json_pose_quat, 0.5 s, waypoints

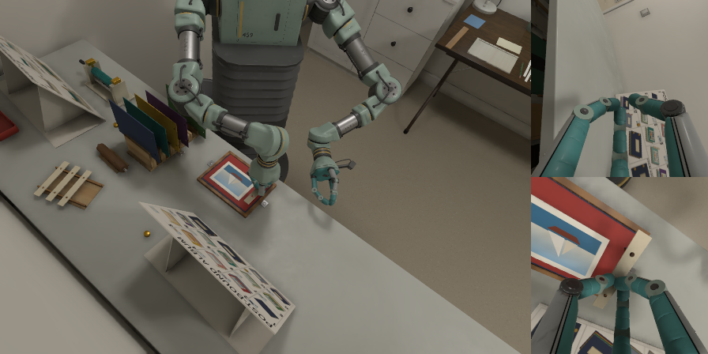R 578 -25 69, 0 0 -100, 71 70 0, 3, tips 0 -16 145, 4 -2 141, -2 8 145. L 647 180 94, 99 -7 -8, 9 18 98, 9, tips 0 23 147, 7 -3 146, -7 -3 146. Base. Camera 1130 -191 968, -54 17 -82, 12 98 12
{"right": {"position": [0.578, -0.025, 0.069], "rotation": [0.000, -0.388, -0.922, -0.001], "gripper": 0.003, "thumb": [0.000, -0.016, 0.145], "index": [0.004, -0.002, 0.141], "middle": [-0.002, 0.008, 0.145]}, "left": {"position": [0.647, 0.180, 0.094], "rotation": [0.537, 0.486, 0.550, 0.415], "gripper": 0.009, "thumb": [0.000, 0.023, 0.147], "index": [0.007, -0.003, 0.146], "middle": [-0.007, -0.003, 0.146]}, "base": [0.000, 0.000, 0.000]}

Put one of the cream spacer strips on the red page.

{"right": {"position": [0.579, -0.029, 0.067], "gripper": 0.000, "thumb": [0.000, -0.008, 0.142], "index": [0.001, 0.000, 0.140], "middle": [0.007, -0.004, 0.138]}, "left": {"rotation": [0.536, 0.487, 0.550, 0.416], "gripper": 0.007, "thumb": [0.000, 0.023, 0.146], "index": [0.005, -0.003, 0.146], "middle": [-0.005, -0.003, 0.145]}}
